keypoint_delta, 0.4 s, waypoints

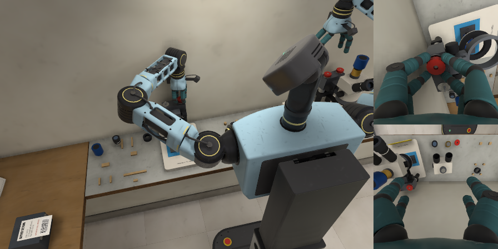R 485 584 883, 0 100 0, -98 0 -19, 101, tips 18 -59 131, 19 59 131, -19 59 131, -19 -59 131. L -90 801 906, -1 100 5, -9 5 -100, 16, tips 18 16 131, 19 -16 131, -19 -16 131, -19 17 131. Base. Camera 1875, -6 73 68, 100 8 0

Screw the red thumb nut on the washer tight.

R500500500t500499500i500500500m500500500r500500501 L501501499515499512484499491t500496499i500508498m500509498r500492499 B500500500
